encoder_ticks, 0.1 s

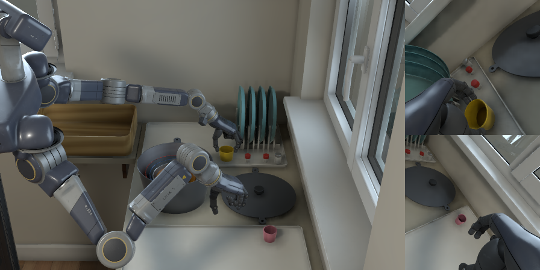R joints 46 56 -51 92 43 -87 10, 572 -258 192, 0 0 -100, 99 17 0, 54, tips 15 12 124, 24 81 125, 6 81 125, -10 40 66, -22 39 59. L joints 26 70 -76 31 78 -42 -15, 734 259 50, 3 -1 -100, -96 26 -3, 52, tips 15 -13 124, 24 -80 125, 6 -80 125, -10 -40 63, -21 -39 57. Torso joints 585. Base. Camera 167 -1486 1206, 22 83 -51, 97 -26 1
2570,2685,1472,3093,2536,1063,2157,54,15,12,124,24,81,125,6,81,125,-10,40,66,-22,39,59,2340,2848,1180,2402,2937,1573,1872,52,15,-13,124,24,-80,125,6,-80,125,-10,-40,63,-21,-39,57,585,0,0,2048

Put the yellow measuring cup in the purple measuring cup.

2570,2685,1472,3093,2535,1063,2157,54,15,12,124,24,81,125,6,81,125,-10,40,65,-21,39,59,2351,2857,1178,2425,2927,1559,1892,37,15,-20,124,23,-73,125,6,-74,124,-10,-40,60,-20,-40,55,585,0,0,2048
